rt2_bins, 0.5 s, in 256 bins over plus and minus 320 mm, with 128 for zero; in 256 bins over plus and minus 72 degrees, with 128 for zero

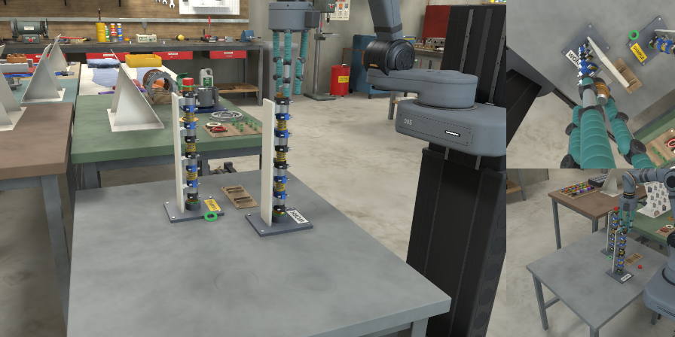R 443 -157 361, -1 0 -100, 99 -16 -1, 36. Base. Camera 1031 709 529, -47 -82 -34, -87 49 1

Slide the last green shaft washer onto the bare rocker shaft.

0 128 128 136 128 128 128 160 128 128 128
